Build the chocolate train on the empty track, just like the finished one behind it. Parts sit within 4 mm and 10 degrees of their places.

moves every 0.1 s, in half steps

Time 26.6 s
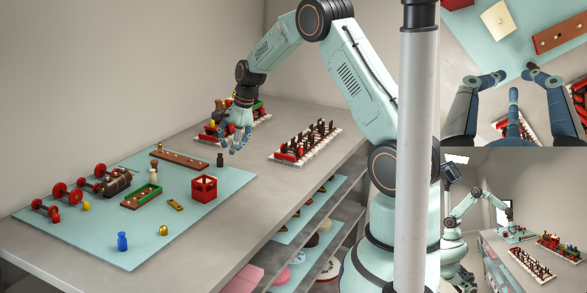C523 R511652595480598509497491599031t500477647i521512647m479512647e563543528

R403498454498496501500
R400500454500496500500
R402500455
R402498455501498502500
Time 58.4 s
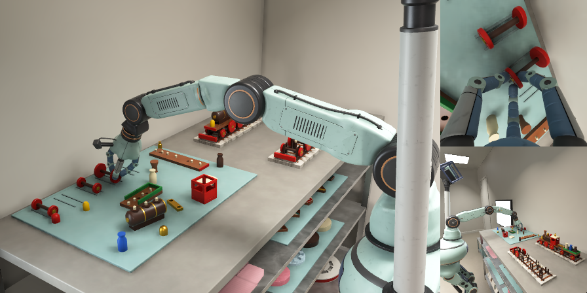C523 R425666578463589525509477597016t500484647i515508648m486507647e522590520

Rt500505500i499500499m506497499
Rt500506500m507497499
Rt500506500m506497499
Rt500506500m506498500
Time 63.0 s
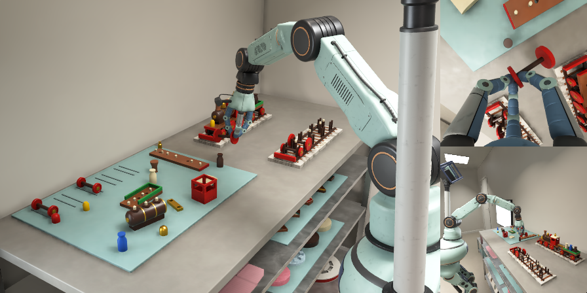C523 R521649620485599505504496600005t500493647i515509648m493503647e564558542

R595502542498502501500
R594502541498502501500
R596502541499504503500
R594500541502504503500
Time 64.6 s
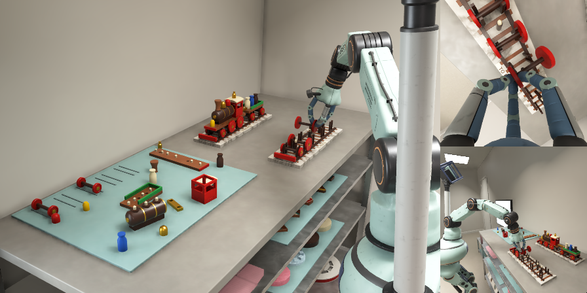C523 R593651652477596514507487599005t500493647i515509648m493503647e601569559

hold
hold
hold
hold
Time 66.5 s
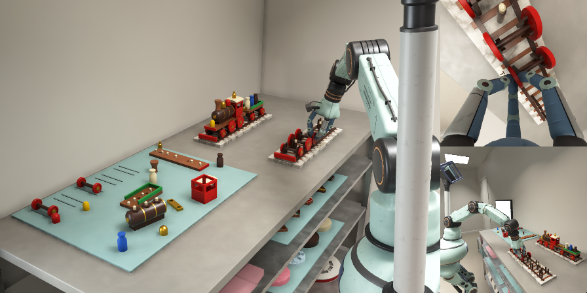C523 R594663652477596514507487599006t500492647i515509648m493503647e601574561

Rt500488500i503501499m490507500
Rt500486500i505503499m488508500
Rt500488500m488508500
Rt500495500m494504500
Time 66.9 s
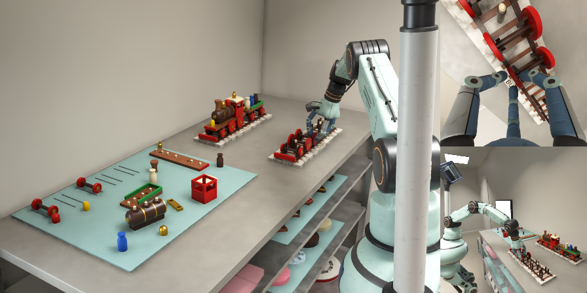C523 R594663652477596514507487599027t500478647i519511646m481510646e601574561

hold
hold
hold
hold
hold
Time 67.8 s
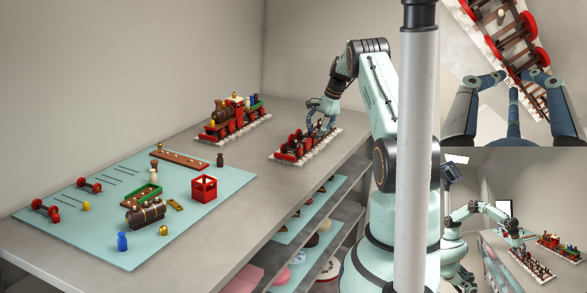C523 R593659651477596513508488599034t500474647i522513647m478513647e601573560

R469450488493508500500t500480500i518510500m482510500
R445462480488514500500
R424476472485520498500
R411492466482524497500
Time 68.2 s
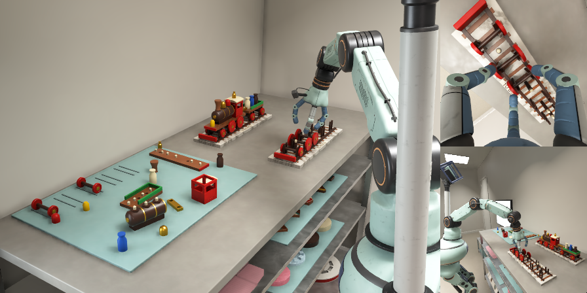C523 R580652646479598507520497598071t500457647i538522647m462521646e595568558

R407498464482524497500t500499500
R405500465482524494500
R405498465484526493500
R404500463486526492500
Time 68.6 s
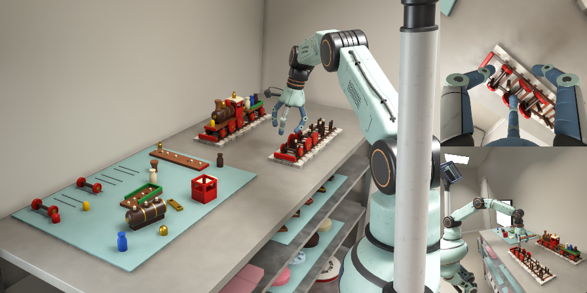C523 R559651638484599499539507592072t500456647i538522647m462522646e583568556

R406500462486524492500
R405498465489524493500
R405498465492526491500
R403500461494526490500
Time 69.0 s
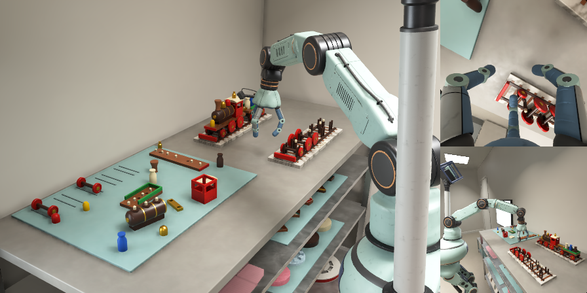C523 R538651630490599494557511582072t500456647i538522647m462522646e572569553

R403500461495526492500
R407500464496526490500
R407500464497526492500
R404498463500526493500
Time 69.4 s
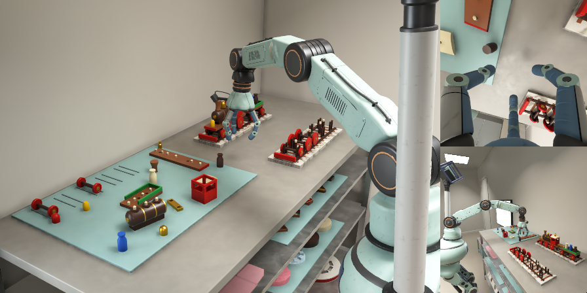C523 R517651621495600493572508569072t500456647i538522647m462522646e560573550

R406498462502526492500
R406500462505526492500
R406502462506528494500
R412512465505526497500
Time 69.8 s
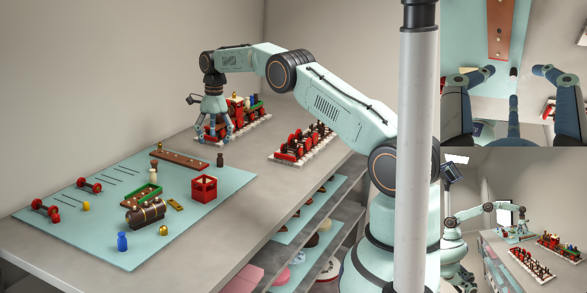C523 R497651613500600497585502553072t500456647i538522647m462522646e549579545

R422524469506524499500
R444544478506518499500
R468556487504510500500
R485548495
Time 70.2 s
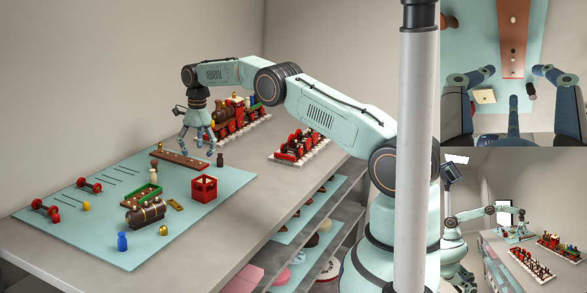C523 R486661609501600501591499542072t500456647i538522647m462522646e541587543

R494534499
R500518500
hold
hold
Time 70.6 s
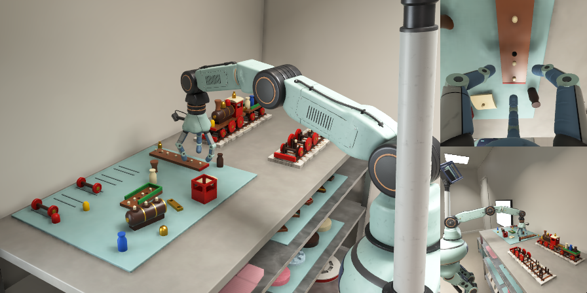C523 R486664609500600501590499543072t500456647i538522647m462522646e541588543

hold
hold
R501508502501502502500
R500516504
R499524503
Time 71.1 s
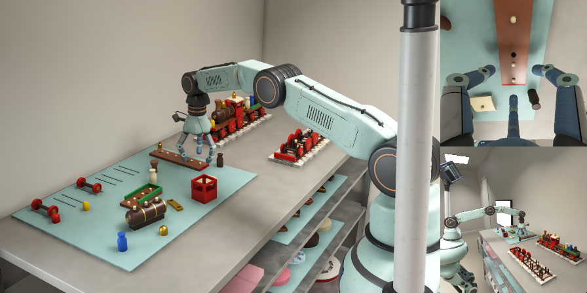C523 R486666609500600501591500542072t500456647i538522647m462522646e541588543

R501530502t500505500i496498500m504498500
R500524500
R500518500t500505500i496498500m504498500
R500510500t500506500i496497500m504498500
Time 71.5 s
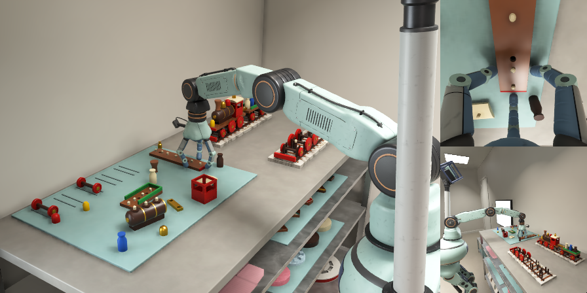C523 R486671609500600501591500542064t500461647i535520647m465520646e541591543

Rt500501500i496497500m504498500
Ri500499500m504498500
Rt500502499i499499499m501500500
Rt500513497i487492496m512493497
Rt500523493i474485490m523486491
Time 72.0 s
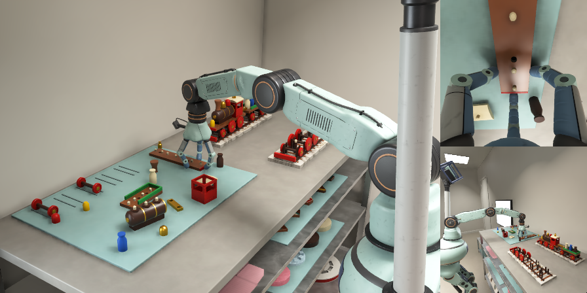C523 R486672609500600501591500542058t500464647i533519646m469518646e541591543

Rt500529489i466480484m532481484
hold
R500500500
Ri469478484m525486487
R500498500i470477484m524486488
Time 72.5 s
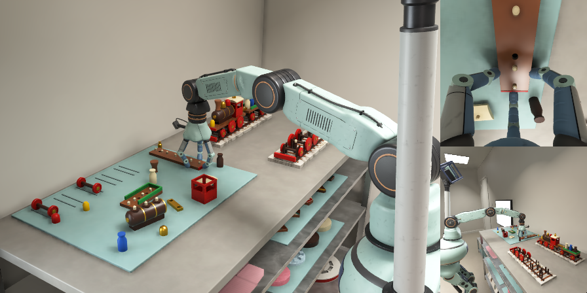C523 R486672609500600502591500542052t500466646i531521646m474515645e541591543

R500486500
R500472500
R502448499i471476484m525487488
R502428499
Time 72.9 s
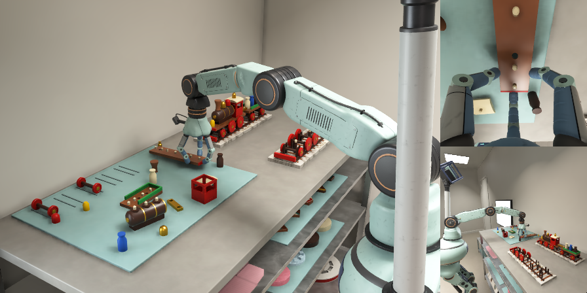C523 R486666609500600501591500542048t500467646i529520646m476514644e541588543

R499412498
R499408498i473475483m515489492
R502420499502500503500i472474483m508491496
R502436499503500505500t500511497i487496496m511492495
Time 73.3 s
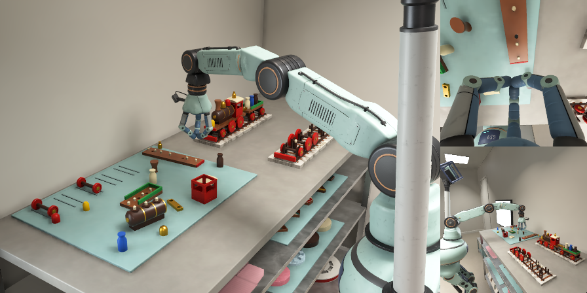C523 R486647609499600502591500542001t500489637i507499633m494504636e543580541

R504438500501502502500t500509499i490500500
R507448500500504500500t500490509i511511513m490506510
R506474501t500498507i509509511m490505509
Rt500504505i507507508m493504507
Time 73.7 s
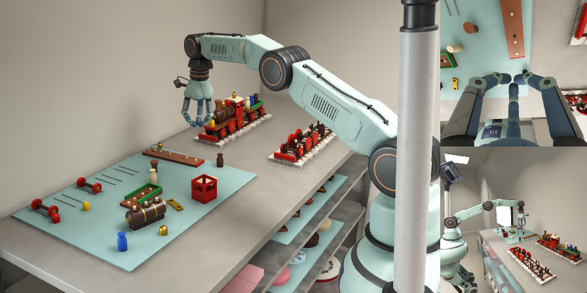C523 R487637609497600503592501540012t500485645i512506644m489506644e544576540

Rt500497505i500500502m500500503
R500500500t500484504i499499501m501500501
Rt500483500i509505500m490506500
Rt500478497i520512500m479512500
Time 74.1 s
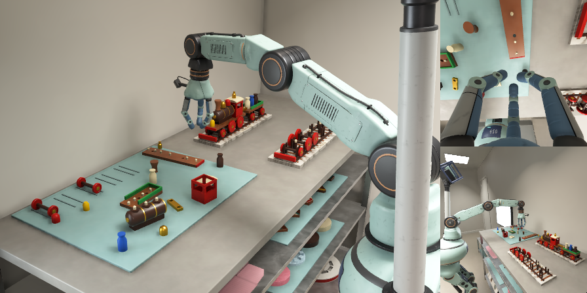C523 R487637609497600503592501540022t500476650i514508647m486508647e544576540

Rt500480497i524514500m476514500
hold
hold
hold
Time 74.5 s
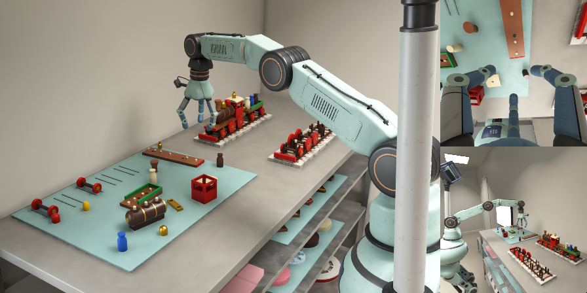C523 R487637609497600503592501540070t500456647i537521647m463521647e544576540

hold
hold
hold
R499486498
R494474494500498500500t500506500i495497500m505497500
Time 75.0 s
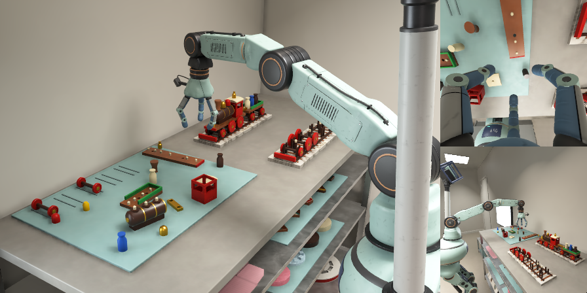C523 R487635609497600503592501540072t500456647i538522647m462522647e544576540

R479476482502492499500t500512500i489494500m511494500
R464488468503488498500t500512500
R447502453504482500500t500513500i489494500m511494500
R435514441506476501500t500513500i489494500m511494500
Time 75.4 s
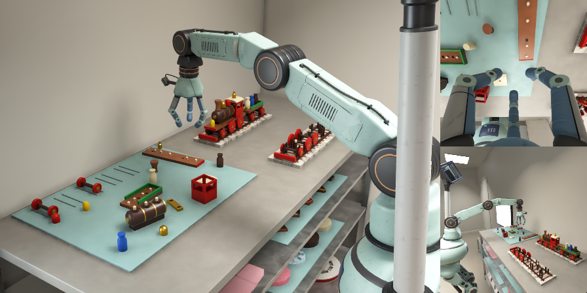C523 R478633601498600506586499550044t500471647i526515647m474515647e541574536

R428520434508474502500t500504499i495497499m505497499
R424522432511472503500t500512495i484491493m515491493
R423522430511470503500t500504499i496497499m504497499
R424522432509472504500t500512496i487492494m513492494
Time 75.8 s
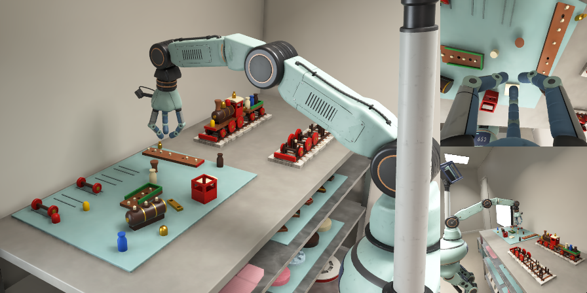C523 R461638586494599512574496568020t500481645i515509644m485509644e534570527

R424522432510472505500t500498502i504502503m497502503
R424522432511470507500t500503499i495497498m505497498
R423520430511470510500t500494503i506504504m493504504
R426522433511472510500
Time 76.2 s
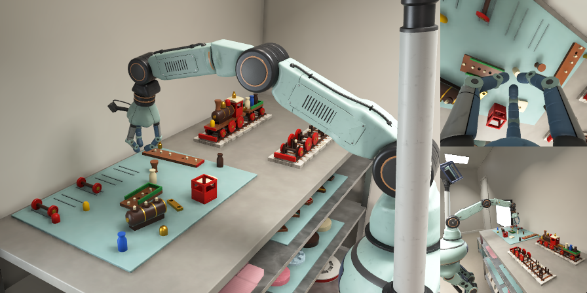C523 R444643571486597518557493582019t500481645i515508645m485508645e528570518

R424522432512472509500
R423524430512472509500
R424522432512472511500
R426522433510472513500
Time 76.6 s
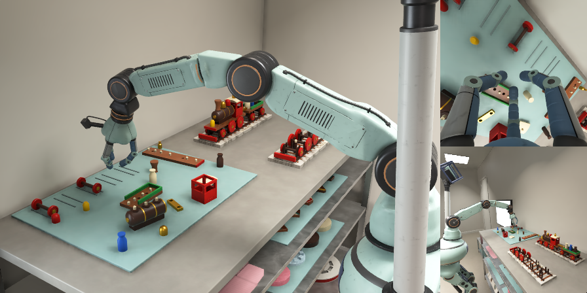C523 R427648556475594523539488591026t500479647i518510647m481511646e522573509

R427522432511472514500
R424522432514472515500
R427522432514474515500
R429520436511476514500
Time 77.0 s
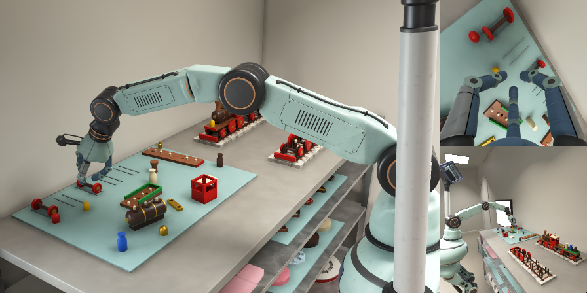C523 R410652541460588525521482596026t500479647i518511647m481511647e517578502

R436518443508478514500
R447518453508482514500
R464518468506488510500
R483518484503494505500
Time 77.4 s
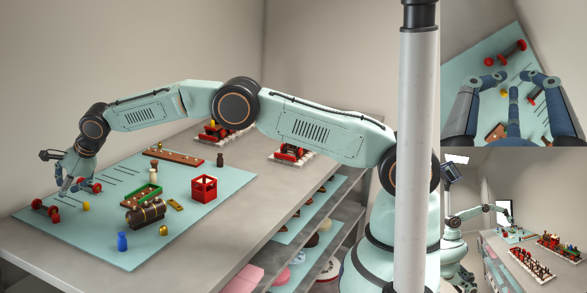C523 R400656532451584525512478597026t500479647i518511647m481511647e514585497

R494512494
R499506498
hold
hold
hold
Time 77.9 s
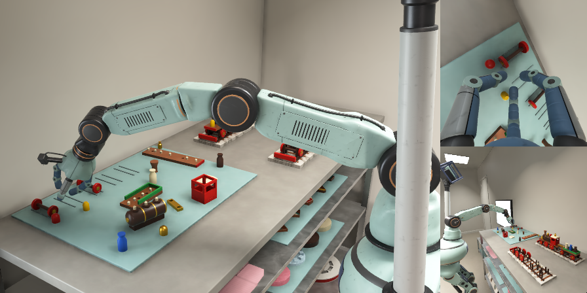C523 R400657531450583525511478597026t500479647i518511647m481511647e513586496

B500496500
B501489499
B501482498
B502476497
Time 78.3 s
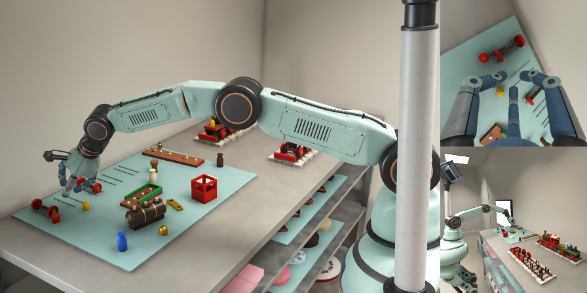C523 R402657537451583525512478597026t500479647i518511647m481511647e515586500

B502471497
B502468496
B502467496
B502469497
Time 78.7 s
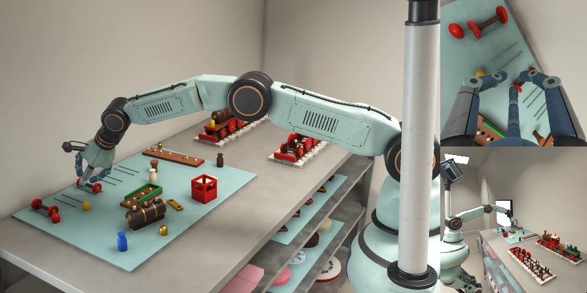C523 R410657552451583525513478597026t500479647i518511647m481511647e522586513

B502472497
B502477497
B501483498
B501489499
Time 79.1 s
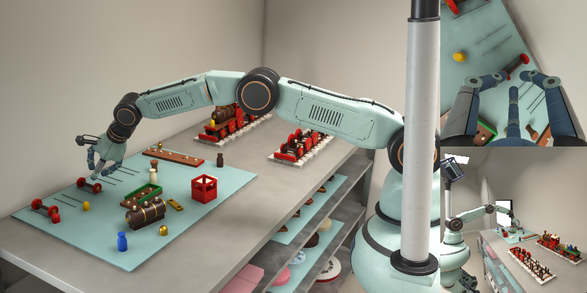C523 R415657562451583526513478597026t500479647i518511647m481511647e527586523

hold
hold
hold
hold
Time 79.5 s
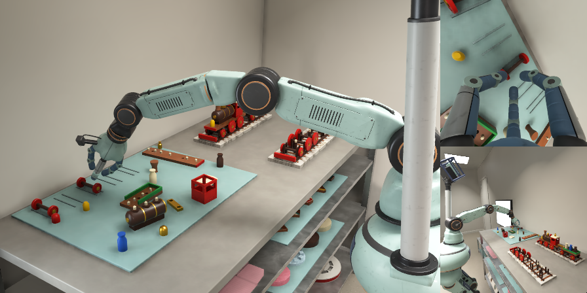C523 R415657561451583526513478597026t500479647i518511647m481511647e527586524

hold
hold
hold
R499512498
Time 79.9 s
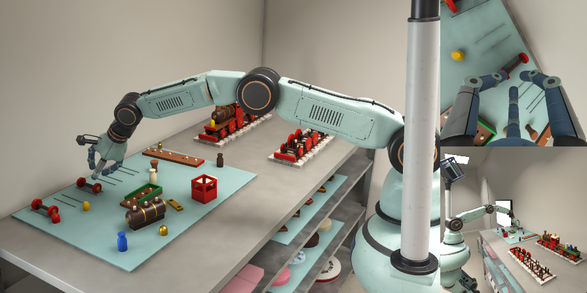C523 R415657562451583526514478597026t500479647i518511647m481511647e527586524

R499526498500498500500
R499540498
R500548500t500505500i496497500m504498500
R500544500
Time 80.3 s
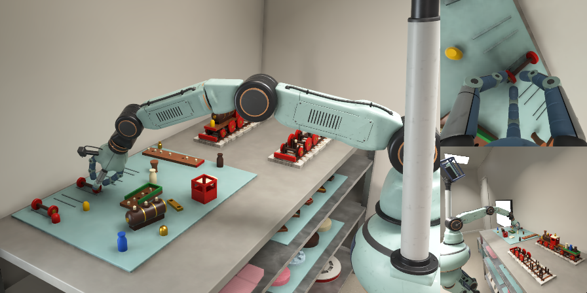C523 R415667561451583525513478597023t500481647i517510647m483510647e526590524

R500528500t500505500i495497500m504498500
R500514500t500505500i495498500m504497500
R500506500t500502500i499499499m501500500
Rt500501499i496498498m502499499
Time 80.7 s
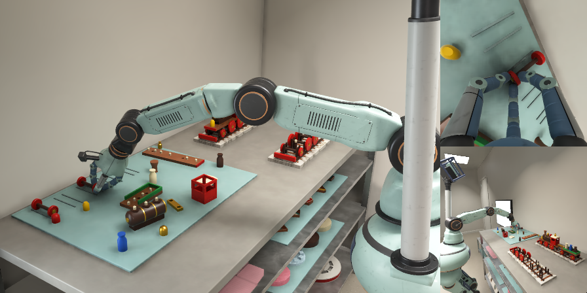C523 R415669561451583525513478597017t500485647i515509648m486508647e526592525

hold
R500500500
hold
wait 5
R500492500
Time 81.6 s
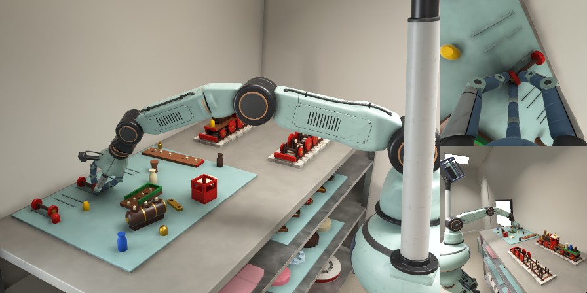C523 R415669561451583525513478597017t500484646i515509647m486508646e526592525

R500482500
R500470500
R500466500
R500470500
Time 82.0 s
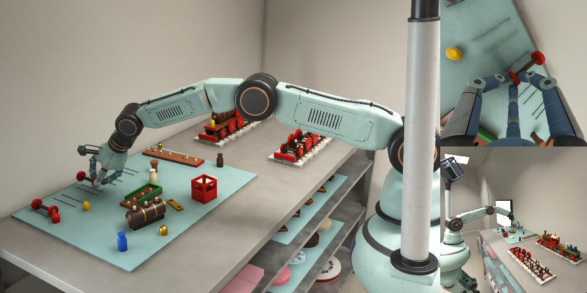C523 R415664561451583525513478597017t500484646i514509647m486507646e527589524

R500478500
R500488500
hold
hold
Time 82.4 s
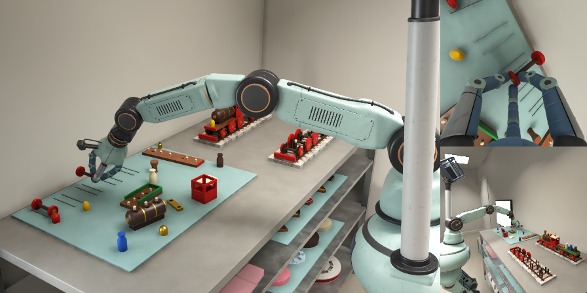C523 R415660561451583525513478597017t500484646i514509647m486507646e527587524

hold
hold
R500486500
R503470501
R514454508501500497500
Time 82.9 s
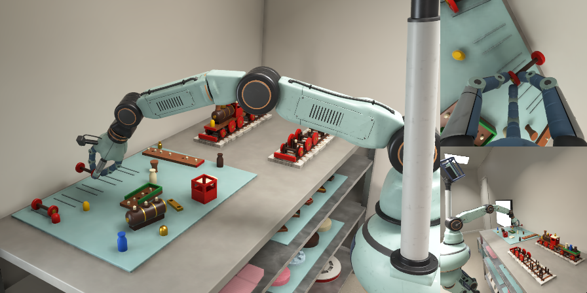C523 R415656562451583525513478597017t500484646i514509647m486507646e528585524

R530448519499498491500
R554460534499498487500
R573480549497498483500
R583492554496498482500
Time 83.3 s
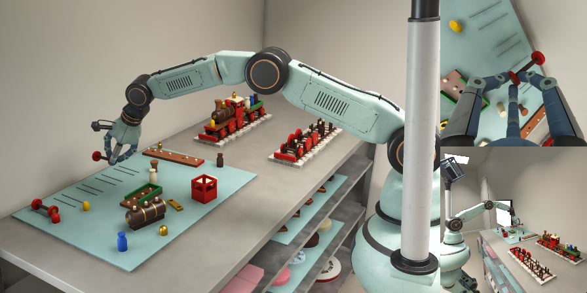C523 R428649570459588523509478597017t500484646i514509647m486507646e533574528

R587496557496496482500
R590498557494496483500
R588500558495498484500
R587498557494500487500
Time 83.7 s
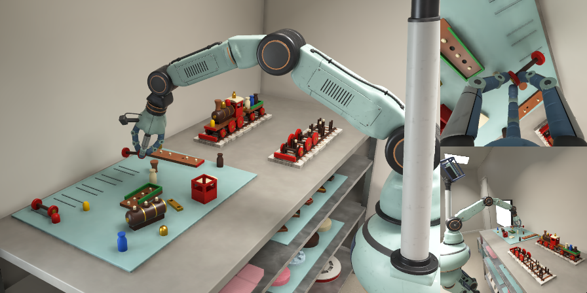C523 R448649583470593519504481598017t500484646i514509647m486507646e541564535

R587498557494500487500
R587498557494500487500
R587500557493500488500
R588498558492500491500
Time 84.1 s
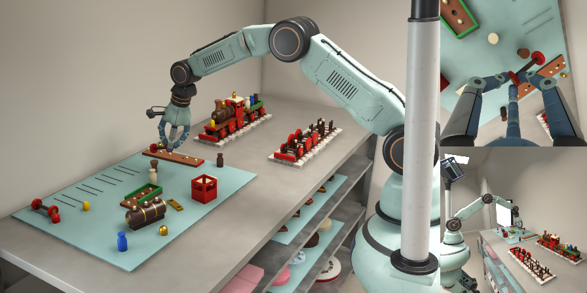C523 R468649595478596514503486599017t500484646i514508647m486507646e549558541

R587498557493500493500
R587498557493502493500
R587500557494502494500
R590500557494502494500
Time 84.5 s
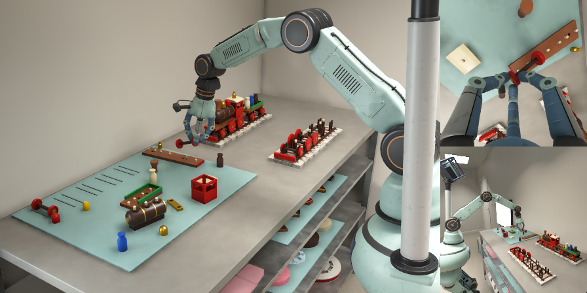C523 R488649608482598510503491600017t500484646i514509647m486507646e557554548

R590498557492504495500
R588498558493504497500
R587500557494502499500
R587500557496504500500
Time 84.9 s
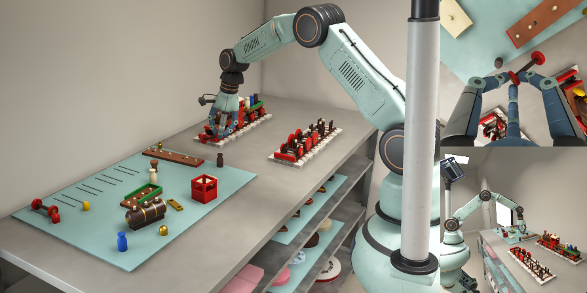C523 R507649620483598505505496600017t500484646i514509647m486507646e566551554

R590498557496504500500
R589498556497504502500
R590498557497504502500
R590500557498504504500
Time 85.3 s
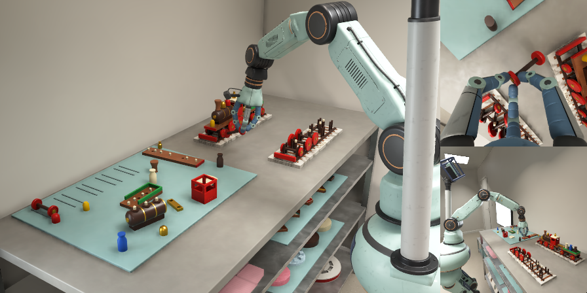C523 R527648633481598503508499600017t500484646i514509647m486507646e575551560

R590500557498504504500
R590500557500504504500
R590498557500504504500
R589498556501502506500
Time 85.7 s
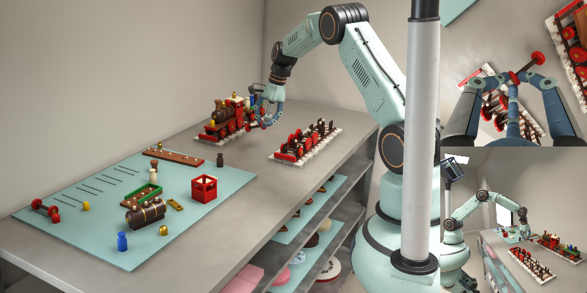C523 R547648645478597503511500599017t500484646i514509647m486507646e584552567

R589498556504502507500
R591500556504502507500
R590498557504502507500
R590500557507502507500
